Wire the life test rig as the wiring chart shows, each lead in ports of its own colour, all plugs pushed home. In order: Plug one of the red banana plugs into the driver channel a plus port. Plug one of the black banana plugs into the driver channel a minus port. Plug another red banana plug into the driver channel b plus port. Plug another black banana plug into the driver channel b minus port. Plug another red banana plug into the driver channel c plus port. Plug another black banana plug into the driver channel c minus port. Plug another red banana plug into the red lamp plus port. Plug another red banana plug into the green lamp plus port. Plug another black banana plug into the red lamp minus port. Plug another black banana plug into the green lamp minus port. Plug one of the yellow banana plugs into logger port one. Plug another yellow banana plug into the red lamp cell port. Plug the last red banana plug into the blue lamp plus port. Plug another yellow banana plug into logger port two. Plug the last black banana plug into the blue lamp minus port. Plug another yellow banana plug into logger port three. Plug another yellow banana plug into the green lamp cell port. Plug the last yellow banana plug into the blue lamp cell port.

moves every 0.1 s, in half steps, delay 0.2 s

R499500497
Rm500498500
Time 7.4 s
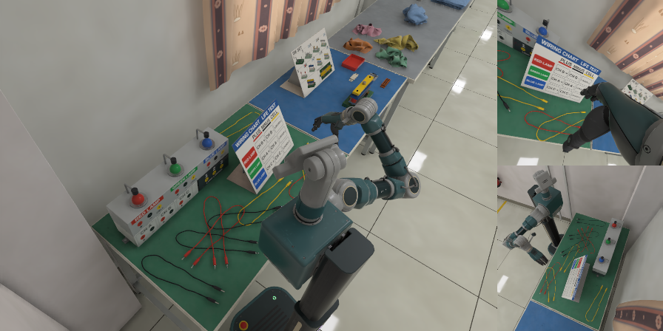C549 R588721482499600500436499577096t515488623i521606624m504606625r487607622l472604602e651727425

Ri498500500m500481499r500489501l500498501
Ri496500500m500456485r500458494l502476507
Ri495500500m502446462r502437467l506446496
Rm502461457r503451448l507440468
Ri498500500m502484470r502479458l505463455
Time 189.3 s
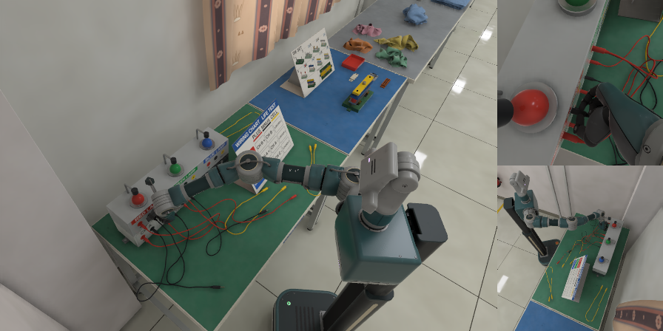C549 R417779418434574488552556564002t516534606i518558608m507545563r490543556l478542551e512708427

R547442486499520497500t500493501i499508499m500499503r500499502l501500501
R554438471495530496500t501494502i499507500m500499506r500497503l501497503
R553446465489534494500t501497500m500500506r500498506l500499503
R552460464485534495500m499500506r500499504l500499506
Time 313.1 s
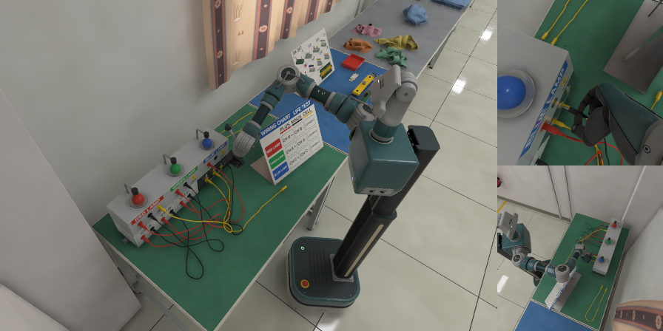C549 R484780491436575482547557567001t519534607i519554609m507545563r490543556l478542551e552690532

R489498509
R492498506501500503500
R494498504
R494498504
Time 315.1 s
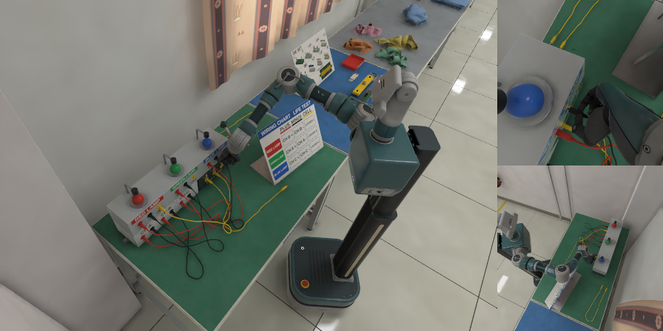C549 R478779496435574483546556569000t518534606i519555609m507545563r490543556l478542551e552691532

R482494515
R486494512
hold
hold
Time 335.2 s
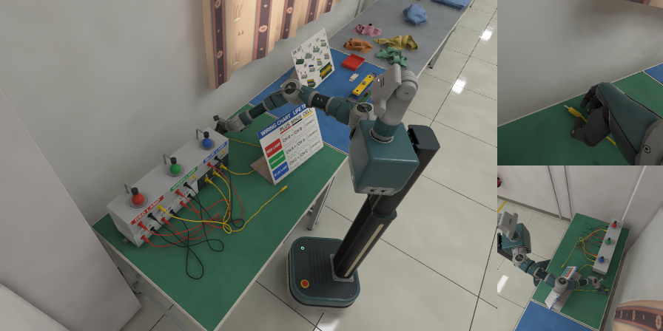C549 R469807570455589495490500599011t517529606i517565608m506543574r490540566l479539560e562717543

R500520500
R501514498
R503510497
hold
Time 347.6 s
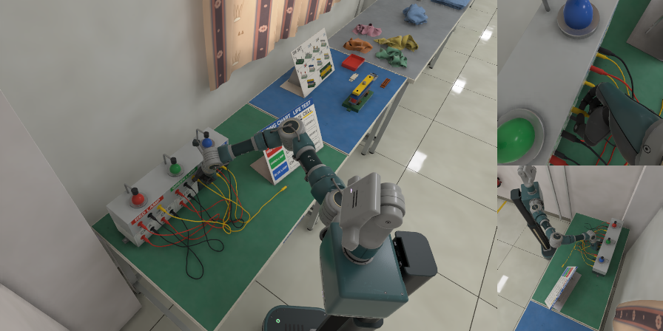C549 R455780467437575482547556568000t516536605i519557608m506545563r490543556l478541551e550701461

R504496495t500501500i500499500
R515480499503502499500t501500500i500499500
R528460497503506497500t500496500i499503500
R547438486506516496500t501491501i499510499m500499504r500500503l501498502
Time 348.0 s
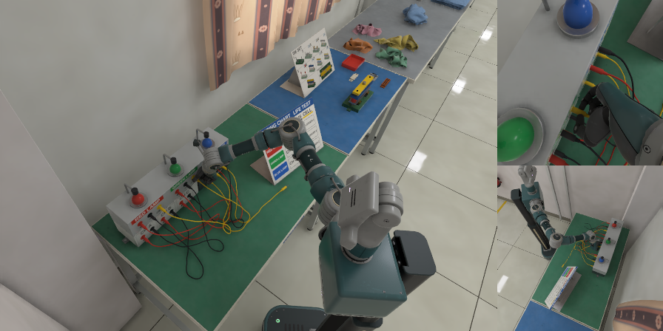C549 R456778468437576483548555568002t516535606i518558608m506545563r490543556l478541551e552701461

R561430476511524493500t501493502m500500506r500498506l501498505
R571438475512530489500t501496500i500505500m500500506r500499503l501498505e532486506
R578458479511532487500i500501500m500500506r500498505
R585480485511532487500m500499505l500500502
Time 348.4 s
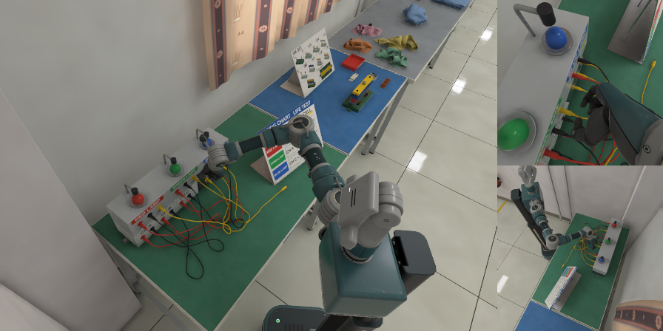C549 R469765464440580498562548562014t517527606i518567608m506545569r490542561l479539556e560698463

R591496492509532486500r500498503l500500502
R595508499506534487500m500499502r500500502
R595516506506534487500r500500502l500500502
R596524508506534487500
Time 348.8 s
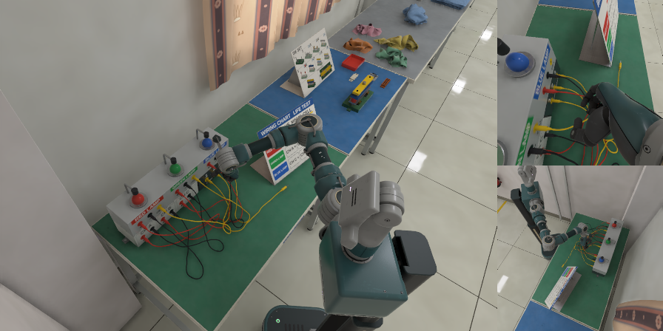C549 R485765464447584514577540550013t517527606i517567607m506544574r490540565l479539558e567699464

R594530509506534487500
R592534513504534487500
R592536515505534485500e536514499
R591538517505534485500e534512498
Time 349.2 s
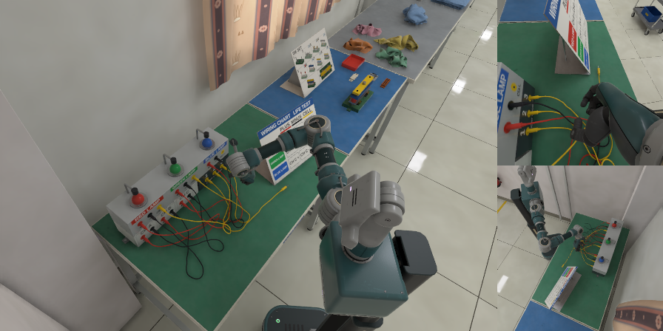C549 R505771467460587529590531532013t517527606i517567607m506543574r490540566l478539559e575701465

R589540518504534487500e532510498
R586544520504534487500e530504497
R586548520503534484500
R582548520503532484500
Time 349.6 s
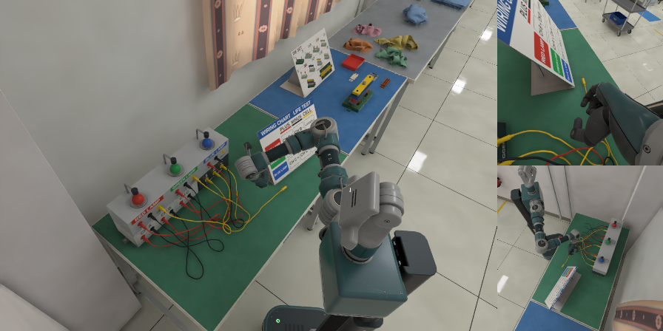C549 R526781472479589541598520507013t517527606i517567607m506543574r490540566l478539559e582703465

R579550522503532484500
R577554521501532484500
R571556521501532484500
R559554519501528485500
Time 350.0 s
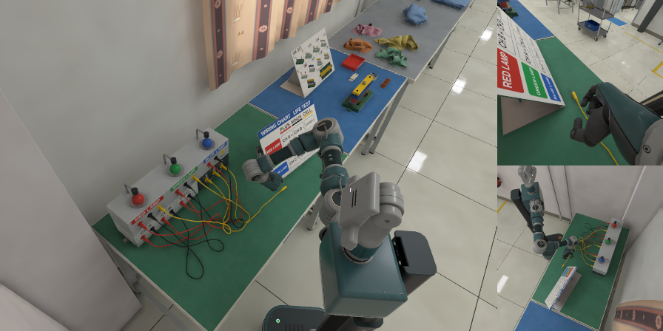C549 R541790476497589545599510487013t517527606i517567607m506543574r490540566l478539559e584703465

R546548515499522489500
R530538510499516491500
R519526506498512493500
R508514502
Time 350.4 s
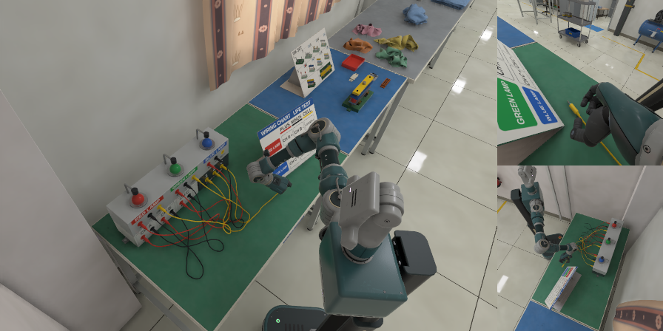C549 R552801480513589544595501470013t517527606i517567607m506543574r490540566l478539559e579704465

hold
hold
hold
R509504499
R516512501499500502500
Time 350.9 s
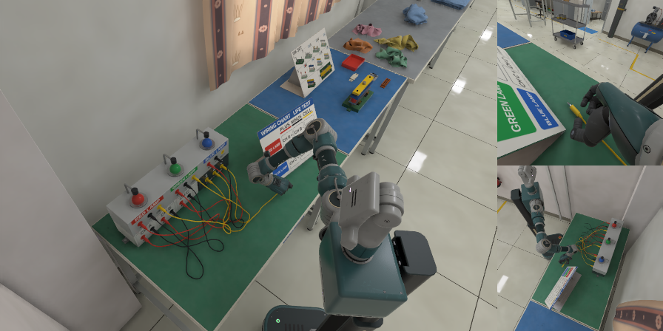C549 R553803480515589543595500468013t517527606i517567607m506543574r490540566l478539559e577704465

R520518502
R520522502
R516526501
R512528502500502500500
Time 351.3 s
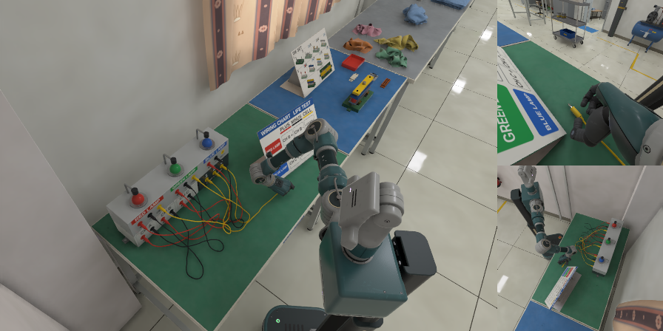C549 R557807481514589543595500468013t517527606i517567607m506543574r490540566l478539559e577704465

R506526500
R503522497
R501514496
R503510499
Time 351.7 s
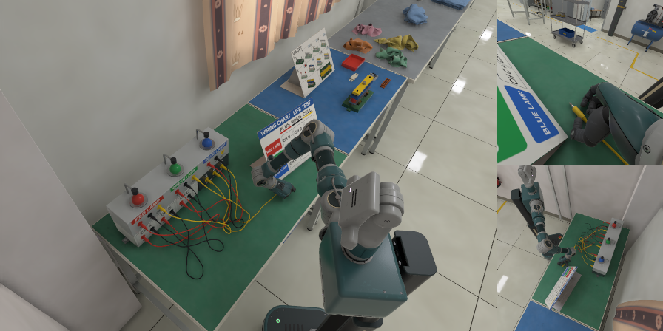C549 R558812482515589543595500467013t517527606i517567607m506543574r490540566l478539559e574706465

hold
Rt500500501
Ri499500501
Ri499500502
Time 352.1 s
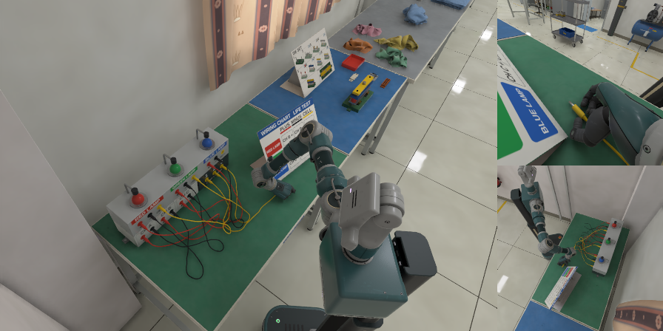C549 R558813482515589543595500468013t518527606i517567607m506543574r490540566l478539559e573706465

Rt500502501i500499501
Rt500505501i501496501
Ri500496501
Ri500496501
Rt499502500i500496501
Rt499502500i500496501
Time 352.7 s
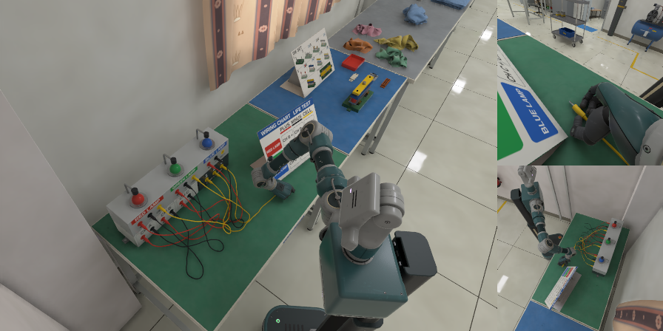C549 R558812482515589543595500467007t519531606i518563607m506543574r490540566l478539559e573706465

Rt499502500i500496501
Rt499503500i500496501
Rt499501499i500499499
Rt500505497i501496497m500500497r500500498l501501498
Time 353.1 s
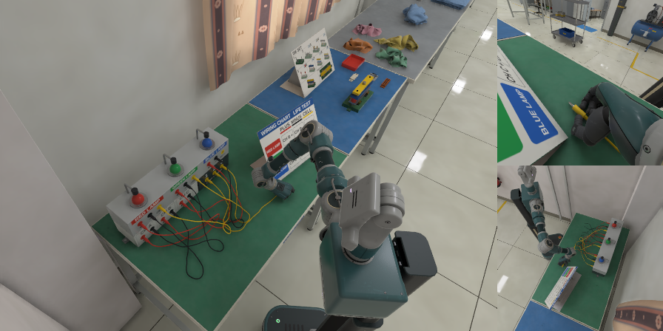C549 R558812482515589543595500467003t518533606i518559608m506543574r490540566l478539559e573706465

Rt501508496i502492496r500500497
Rt501508497m500500497r500500497l501500497
Rt501508497i501492497m500500497r500500497l500500498
R501496498t501509497i501492497m500500497r500500497l500500498
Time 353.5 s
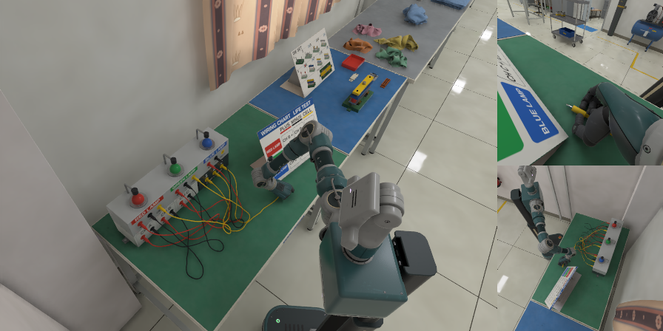C549 R558813482515589543595500467000t518535604i519557606m507543571r490540563l479540557e573706465

R501490498i501491497m500500497r500500497l500501498
R499482497i501491496m500500497r500500497l501501498
R499476496t501506498i501493497m500500497l500501498
R499470496t501503499i501496498m500500497r500501497l500501498
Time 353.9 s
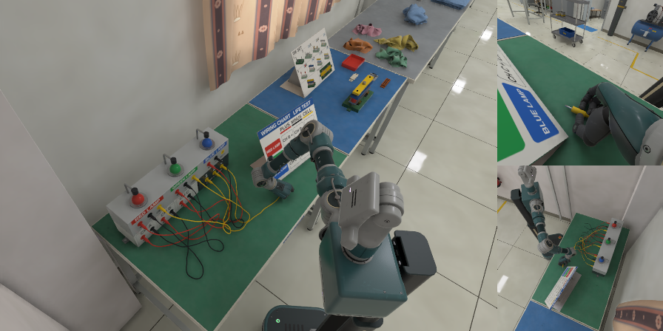C549 R557811482514589543595500467000t518536605i519557607m507544567r490540559l479541554e574706465

R497468495m500500497l500500498
R499478496i500496498m500501498l500501498
Rr499501499
R501498498502500501500
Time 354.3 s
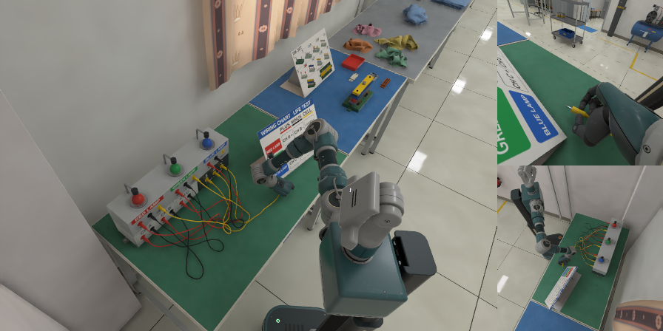C549 R557806481514589542595500467001t518535606i519557608m507544564r490541557l478541551e579704465

hold
Rm500501499r500502499
R503498499500498500500
R501486498501492504500
R494472498499484508500
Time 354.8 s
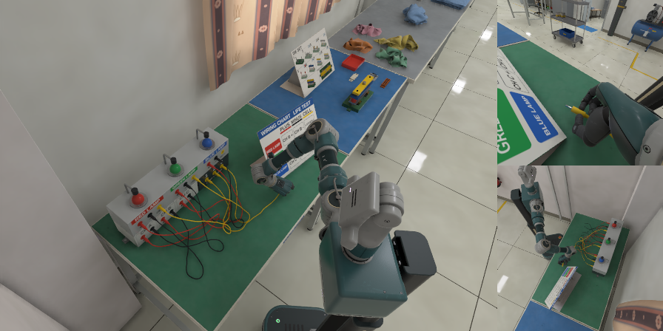C549 R557806481514589543595501468001t518535606i519557608m507545562r490543556l478542551e579704465

R486460498500474513500
R473454500499468516500
R464454501496466518500
R455458502494466517500
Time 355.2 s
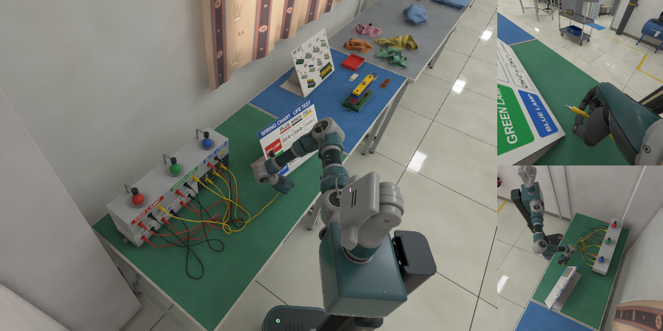C549 R553799481500590543598508484002t518535606i519557608m507545562r490543556l478542551e588702464

R450462505495464515500
R446462505495464515500
R443464509497464516500
R440468510497464516500
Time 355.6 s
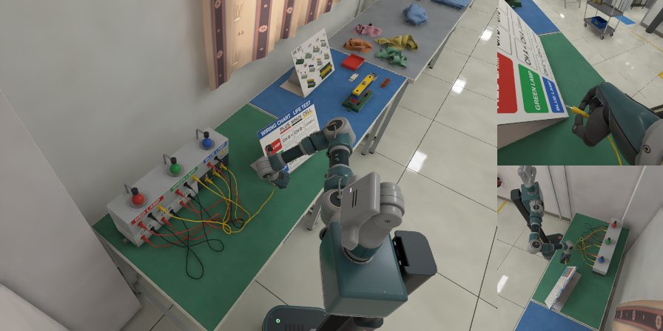C549 R544792482482591538598518505002t518535606i519557608m507545562r490543556l478542551e595700463

R439472514495464515500
R438472516495464515500t502505498i501496497
R438474518497464516500i501496498
R437476519497464516500t501505498
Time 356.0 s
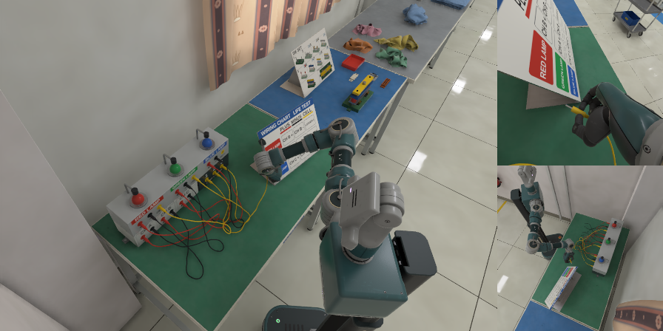C549 R531785484463589527591529529002t518535606i519557608m507545562r490543556l478542551e598700462

R434478523495464515500t501506498i501495497
R435480525495464515500t501505498
R434484527495464515500t501504499i501496498
R435486531495464515500t501505498i501495497
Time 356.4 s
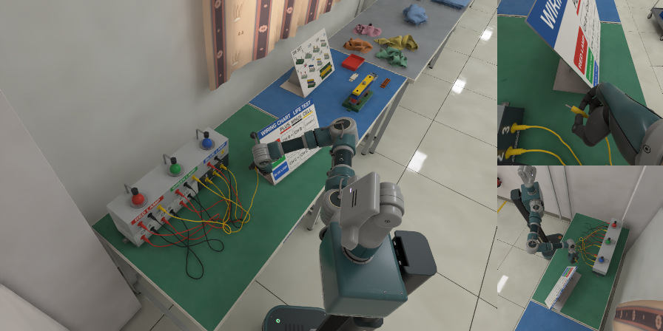C549 R515780489447584510575541552001t518535606i519557607m507545562r490543556l478542551e597700462

R436490536493464515500t501506497i501494496
R438496537493464515500t501508496i501493496
R445502535494470513500t501509496i501492496
R455506529492476510500t502510496i502491495
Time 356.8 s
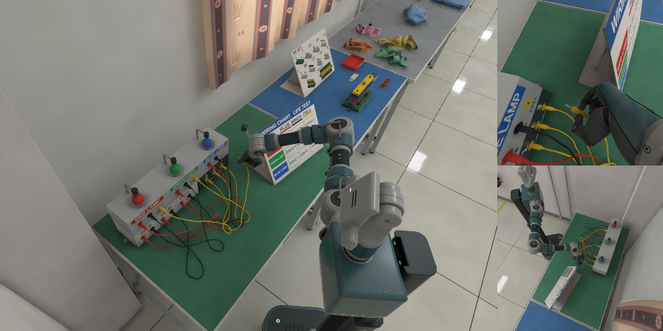C549 R501779496439579491555550566001t518535606i519557607m507545562r490543556l478542551e592700463

R467508523494482506500
R478508516497486503500t502510495i502490494
R489504507t502508497i500491495
Rt502505498i499494496
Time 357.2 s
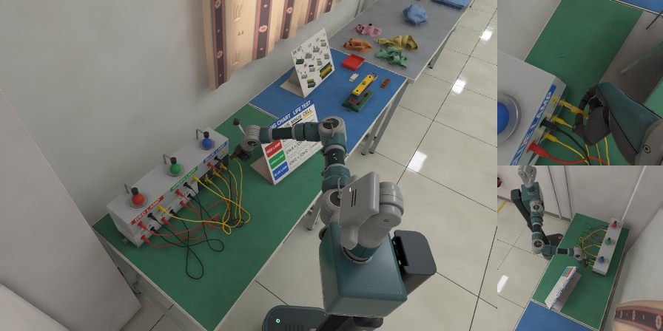C549 R493780501437575479543556571000t518536606i521557607m507545562r490543556l478542551e586701464

Rt502503499i499495497
hold
R503498499499500502500i501495498
Rt501505498
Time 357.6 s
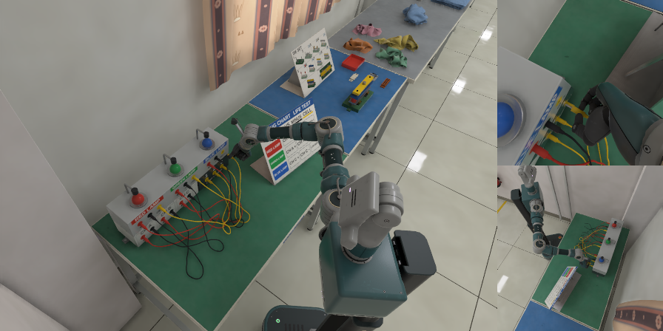C549 R492780502437575478542556572001t519535606i519557607m507545562r490543556l478542551e585701464

hold
hold
hold
R497500501499494496500
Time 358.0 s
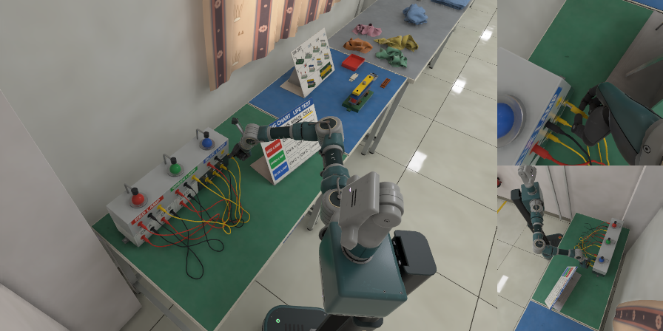C549 R492780502437574478541556571001t519535607i519557608m507545562r490543556l478542551e585701464

R492500506496488492500
R488498505496490494500
R491498503497494497500
R495498503
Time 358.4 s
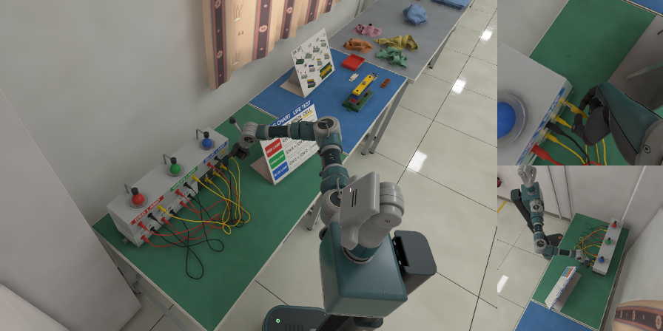C549 R491781503441576473539557572001t519535607i519557608m507545562r490543556l478542551e582702465

R495498503
R497498503
R495498503
R495498503
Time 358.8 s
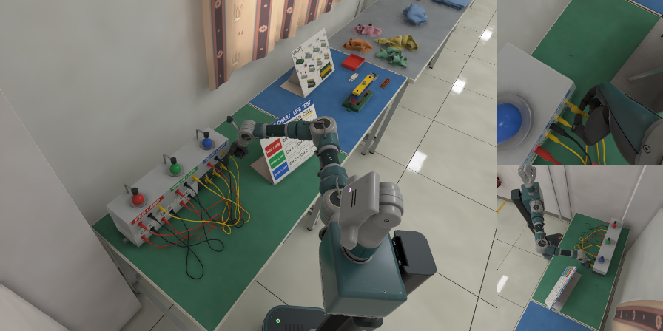C549 R489781504442576472539557573001t519535607i519557608m507545562r490543556l478542551e580702465

R496498501
hold
hold
R500496500t501507497i501493496m500500501
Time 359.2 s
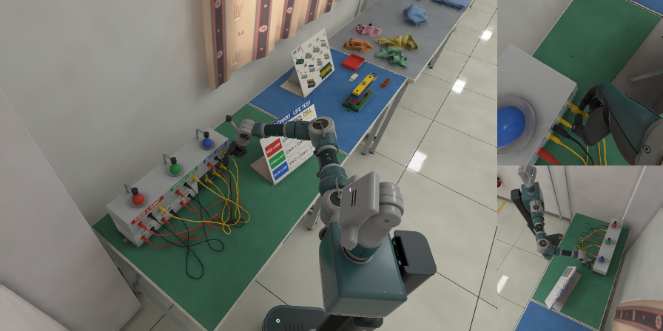C549 R489781505442576472539557572001t519535606i519556608m507545562r490543556l478542551e579702465

R497496501t501512494i502489493m500499502r500499501l500499501
R492496504503504505500t502518490i503484489m500499501
R491496503505506510500t503519489i504482487
R487494502t504520488i504480485r500501499l500501500
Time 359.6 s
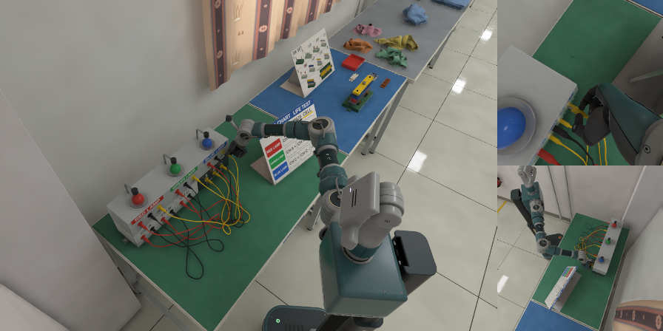C549 R488781505440575474539557572000t518536606i519557608m507545564r490542557l478541552e578702465

R484494503503502505500m500501499
R484496503
R484494503
R482494505
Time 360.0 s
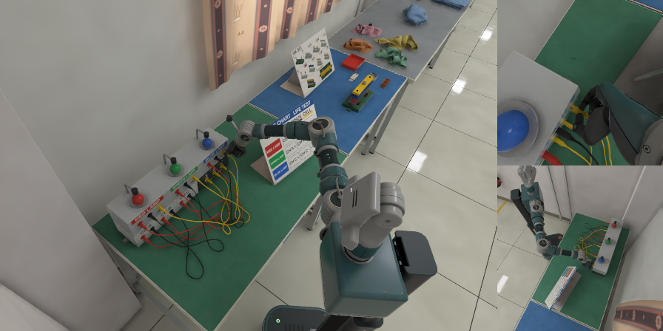C549 R487781506438574476539557572000t518536606i518557608m507545563r490543556l478542551e578702465

R479494506
Rt503520487i504480486
hold
hold
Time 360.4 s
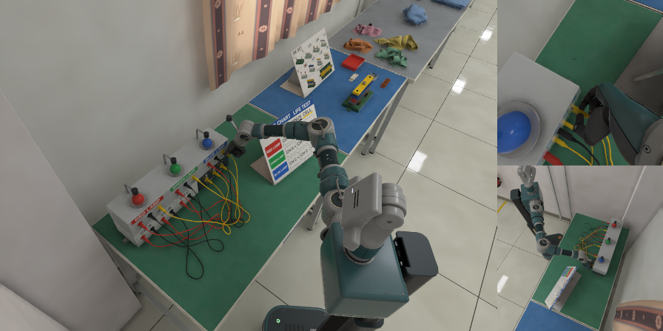C549 R486780506438574476540557572000t516537606i518557608m507545563r490543556l478542551e577702465

hold
R481494500
R479492500
R477492501
R474492502
R474492502
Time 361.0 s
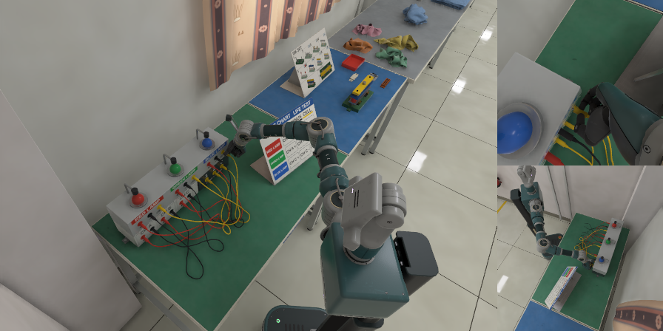C549 R486780507438575476540557572000t515537605i519557608m507545563r490543556l478542551e576703465

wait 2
R475492500
R473490500
R471490499
R468490500
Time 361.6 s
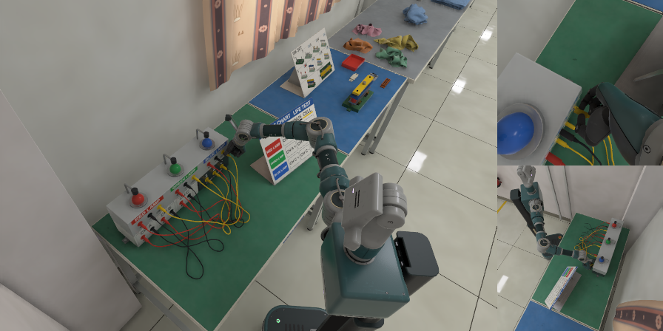C549 R486780507438575476540556572000t514537605i518558609m507545563r490543556l478542551e575703465

hold
hold
hold
R490494497t504515492i503483489
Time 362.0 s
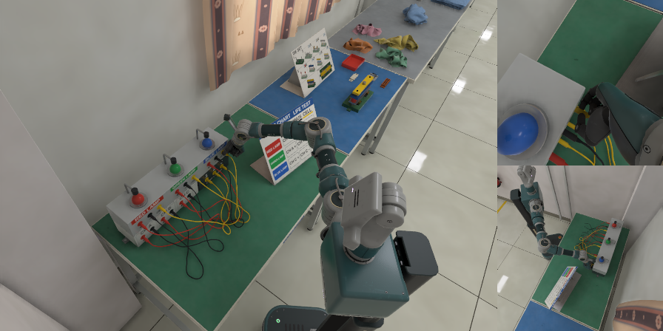C549 R484780507438575476540556572000t514538605i518558609m507545563r490543556l478542551e575703465

R501498498t501505498i501493497
R503498497t500499500i499500500
R501496498500498500500i499500500
R504486499498502499500i500501500
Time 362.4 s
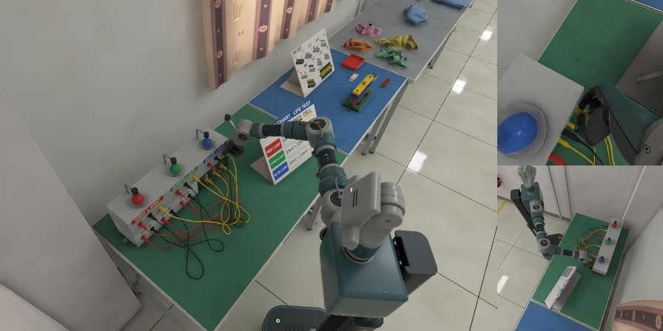C549 R485780507437574476539557573001t514536605i518559609m507545563r490543556l478542551e576702465

R513474500499508497500t500499500i500501500
R518470497499520497500t500496500i500505499m500500501r500500501
R518472491497532497500t500489501i499511498m500499505r500500503l500499501
R514476488493536496500t501485502i499514499m500499506r500498505l501497504
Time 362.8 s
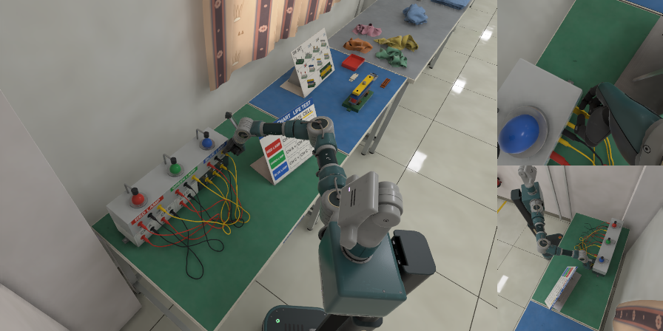C549 R487776508436575481547557567006t514533605i518563609m507545563r490543556l478542551e579702465

R513478487489536494500t500488502i498511499m500500506r500496505l501498506
R511480487487536496500t501492501i499506500m500500505r500498505l500500504
R511480487486536498500t501496500m500499505r500499505l500500503
R513482487486534498500
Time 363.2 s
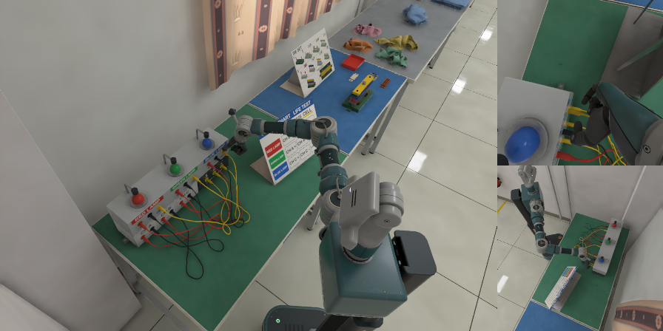C549 R489772506435576492562559551026t515519607i516576608m507545570r490540562l478540557e579701465

R512482489486534498500
R512482489484534499500l501500501
R509480490483534501500
R509482490485534501500
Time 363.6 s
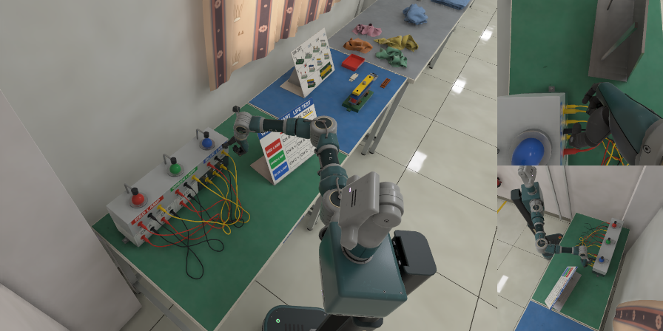C549 R491768505435576500573563527027t516517607i516576608m507544574r490540566l478539558e579701465

R509484490484534503500l500499501
R509484492484534503500
R510484495484536503500
R510484495485536506500
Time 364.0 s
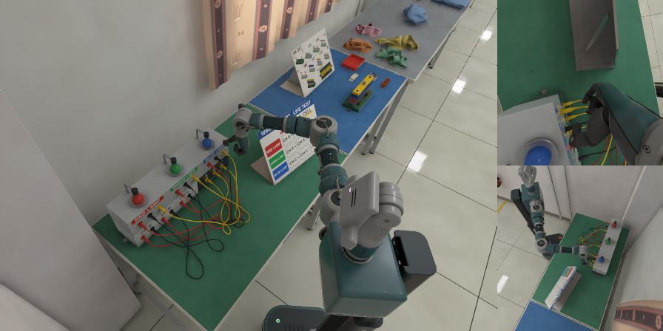C549 R493765503434575508575566501027t516517607i516576608m507544574r490540566l479539560e579701465

R508484494485534506500
R508484494487534508500
R509486497487534508500
R511486497489536509500
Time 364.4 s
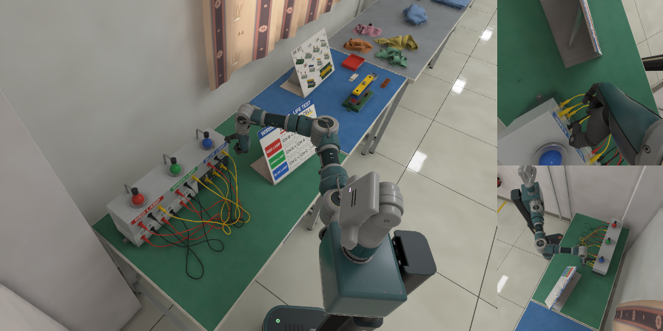C549 R494762503434573519568568473027t516517607i516576608m507544574r490540566l479539560e580701465

R509486497489536507500e511506499
R507486498491536510500
R506486500491534510500
R508484501492536510500
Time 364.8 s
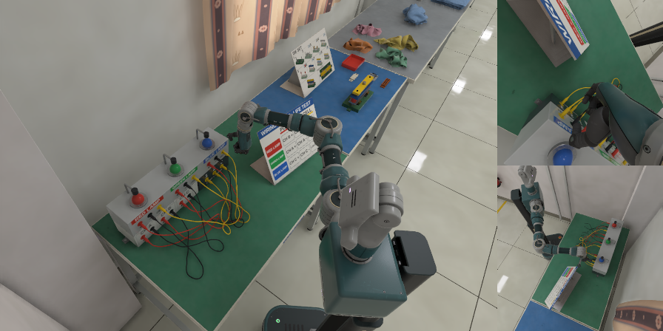C549 R496759504436571530554569452027t516517607i516576608m507544574r490540566l479539560e584701465

R509486499493536508500
R508486501493536508500
R506486502494536511500
R506488502494536511500
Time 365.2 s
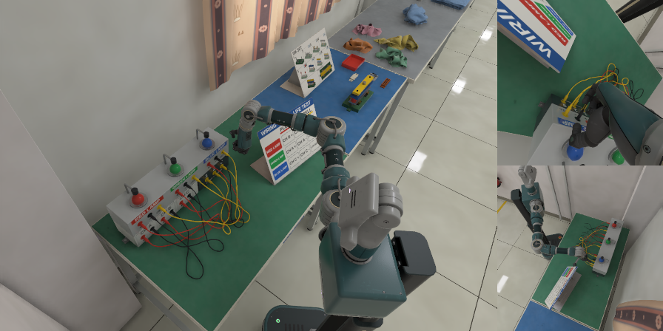C549 R497757505442569543535569436027t516517607i516576608m507544574r490540566l479539560e587701464

R508488502495534509500
R506492502498522506500
hold
R501498496
